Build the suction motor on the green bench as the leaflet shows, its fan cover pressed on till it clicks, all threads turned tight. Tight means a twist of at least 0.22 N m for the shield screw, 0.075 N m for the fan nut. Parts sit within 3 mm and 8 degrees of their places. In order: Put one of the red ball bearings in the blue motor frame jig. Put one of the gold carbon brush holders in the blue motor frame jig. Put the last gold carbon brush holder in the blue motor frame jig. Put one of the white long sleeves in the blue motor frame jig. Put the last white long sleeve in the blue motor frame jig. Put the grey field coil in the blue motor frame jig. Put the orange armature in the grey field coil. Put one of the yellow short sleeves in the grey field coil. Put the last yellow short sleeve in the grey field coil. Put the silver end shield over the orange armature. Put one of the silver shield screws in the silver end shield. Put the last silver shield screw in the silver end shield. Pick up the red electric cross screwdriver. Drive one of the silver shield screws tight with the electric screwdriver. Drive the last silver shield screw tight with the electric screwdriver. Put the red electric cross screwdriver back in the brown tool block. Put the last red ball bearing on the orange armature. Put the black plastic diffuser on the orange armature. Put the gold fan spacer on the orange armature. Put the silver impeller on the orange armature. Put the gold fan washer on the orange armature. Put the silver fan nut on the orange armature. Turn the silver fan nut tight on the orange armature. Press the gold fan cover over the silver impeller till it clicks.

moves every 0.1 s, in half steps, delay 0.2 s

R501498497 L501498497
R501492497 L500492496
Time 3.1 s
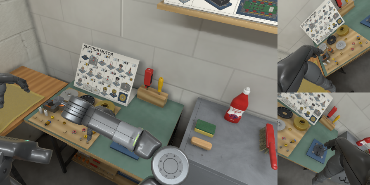C540 R469655380500600500547500588096t515488623i521606624m504606625r487607622l472604602e527618320 L379642403500600500453500412096t515512623i521394624m504394625r487393622l472396602e308637355

R500480496e497490499 L500480496e496480489
R499466494502500499500e495478496 L499466494502500499500e494458481
R498454492e493464492 L501452493e491440475
R499444494e492456490 L501444493e494428473
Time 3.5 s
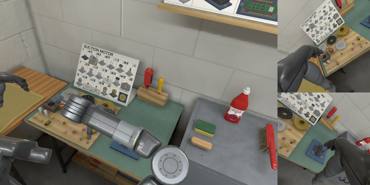C540 R469653380500600500547500588096t515488623i521606624m504606625r487607622l472604602e526617320 L379640403500600500453500412096t515512623i521394624m504394625r487393622l472396602e308635354

R501442497e491454489 L500442496e497424474
R504450498e492458490 L501450497e497434479
R502456499e492460490 L502454499e498442483
R502460499e493462492 L503458501e497446486
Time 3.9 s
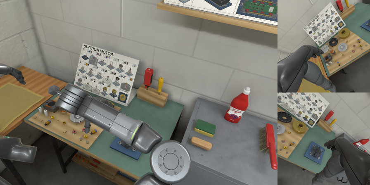C540 R468642379500600500547499588096t515488623i521606624m504606625r487607622l472604602e525609318 L379629401500600500453501412096t515512623i521394624m504394625r487393622l472396602e307621349

R502458499e493460492 L503458501e497446486
R502460499e495462491 L502460499e496448489
R502458499e496460493 L502458499e498446488
R502456499e494460494 L502454499e499444489
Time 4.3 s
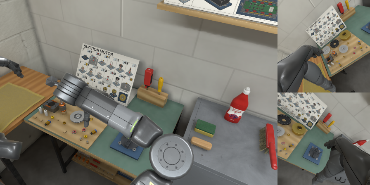C540 R468633379500600500547499588096t515488623i521606624m504606625r487607622l472604602e524601316 L379621402500600500453501412096t515512623i521394624m504394625r487393622l472396602e306609345

R503458501e494458494 L504454500e499444489
R503460501e494460494 L504458500e500446491
R503460501e495462496 L503460501e500448491
R503458501e495462496 L503458501e499448494
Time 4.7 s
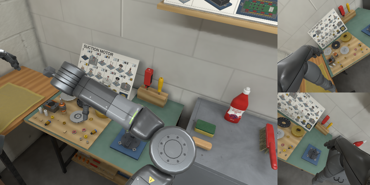C540 R468625379500600500547499588096t515488623i521606624m504606625r487607622l472604602e523592314 L379612402500600500453501412096t515512623i521394624m504394625r487393622l472396602e306597343

R503464501e498462496 L503462501e498452496
R502476499e499470498 L503474501e496462497
R504490498498500501500 Le498480496
hold
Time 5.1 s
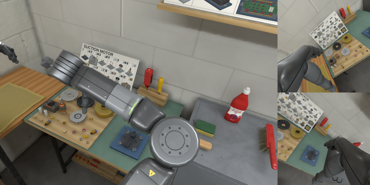C540 R468618379501600500547499588096t515488623i521606624m504606625r487607622l472604602e522585314 L379605402500600500453501412096t515512623i521394624m504394625r487393622l472396602e306586341

hold
hold
hold
hold
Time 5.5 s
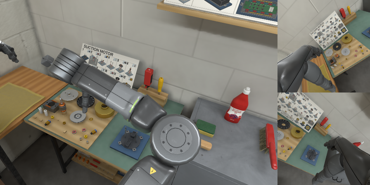C540 R469618379500600500547500588096t515488623i521606624m504606625r487607622l472604602e522583314 L379605403500600500453500412096t515512623i521394624m504394625r487393622l472396602e306584341

B504502497
B514507489
L504498503498500501500 B528514479
B540519470
B548523464
